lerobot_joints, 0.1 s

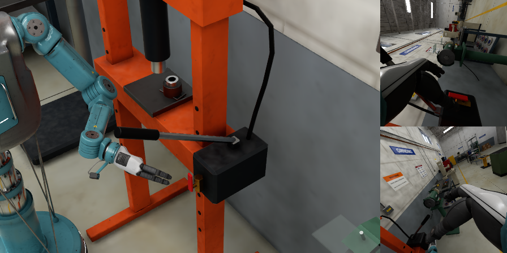R joints 100 37 -41 125 -112 82 -56, 410 -40 1463, 22 91 -36, 97 -24 0, 96, tips 15 -12 123, 21 106 124, 4 106 125. L joints 30 29 -38 96 -36 -73 38, 585 342 997, 36 69 -63, -87 1 -50, 86, tips 15 2 125, 21 -99 126, 4 -98 126. Torso joints 389. Camera 1538 -184 2135, -62 42 -66, 58 81 -3
{"right_j1.pos": 99.9, "right_j2.pos": 37.0, "right_j3.pos": -41.0, "right_j4.pos": 124.8, "right_j5.pos": -112.1, "right_j6.pos": 82.4, "right_j7.pos": -55.6, "right_grip.pos": 100, "right_thumb_x.pos": 15.0, "right_thumb_y.pos": -12.0, "right_thumb_z.pos": 123.1, "right_index_x.pos": 21.2, "right_index_y.pos": 105.6, "right_index_z.pos": 124.3, "right_middle_x.pos": 4.0, "right_middle_y.pos": 106.3, "right_middle_z.pos": 125.3, "left_j1.pos": 29.8, "left_j2.pos": 28.9, "left_j3.pos": -37.8, "left_j4.pos": 96.4, "left_j5.pos": -36.5, "left_j6.pos": -73.0, "left_j7.pos": 38.3, "left_grip.pos": 89, "left_thumb_x.pos": 14.6, "left_thumb_y.pos": 2.2, "left_thumb_z.pos": 125.4, "left_index_x.pos": 21.1, "left_index_y.pos": -99.1, "left_index_z.pos": 126.1, "left_middle_x.pos": 3.9, "left_middle_y.pos": -97.8, "left_middle_z.pos": 125.6, "t1.pos": 388.7}

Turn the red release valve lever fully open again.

{"right_j1.pos": 99.9, "right_j2.pos": 37.0, "right_j3.pos": -41.0, "right_j4.pos": 124.8, "right_j5.pos": -112.1, "right_j6.pos": 82.5, "right_j7.pos": -55.6, "right_grip.pos": 100, "right_thumb_x.pos": 15.0, "right_thumb_y.pos": -12.0, "right_thumb_z.pos": 123.1, "right_index_x.pos": 21.2, "right_index_y.pos": 105.6, "right_index_z.pos": 124.3, "right_middle_x.pos": 4.0, "right_middle_y.pos": 106.3, "right_middle_z.pos": 125.3, "left_j1.pos": 28.6, "left_j2.pos": 27.9, "left_j3.pos": -38.4, "left_j4.pos": 98.4, "left_j5.pos": -38.8, "left_j6.pos": -74.7, "left_j7.pos": 39.2, "left_grip.pos": 99, "left_thumb_x.pos": 15.4, "left_thumb_y.pos": 8.2, "left_thumb_z.pos": 123.7, "left_index_x.pos": 21.1, "left_index_y.pos": -102.1, "left_index_z.pos": 125.1, "left_middle_x.pos": 3.9, "left_middle_y.pos": -101.5, "left_middle_z.pos": 125.0, "t1.pos": 388.7}
